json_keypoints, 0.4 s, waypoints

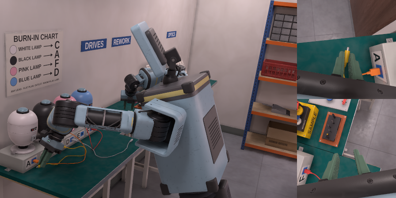R 457 -383 182, 21 -40 -89, -88 -47 0, 34. L 554 292 68, 18 47 -86, 94 -34 0, 11. Base. Camera -322 1352 807, 34 -90 -28, -92 -38 10
{"right": {"points": [431.6, -335.3, 288.6, 480.8, -370.7, 181.6, 433.3, -395.9, 181.6]}, "left": {"points": [532.4, 235.5, 171.6, 568.1, 287.1, 68.1, 539.3, 297.7, 68.0]}, "base": [0.0, 0.0, 0.000]}

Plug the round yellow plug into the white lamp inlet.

{"right": {"points": [431.5, -335.3, 288.6, 480.7, -370.6, 181.7, 433.2, -395.9, 181.7]}, "left": {"points": [481.5, 234.2, 233.4, 533.6, 266.6, 129.8, 520.0, 281.9, 129.8]}, "base": [-0.1, 0.0, 0.000]}
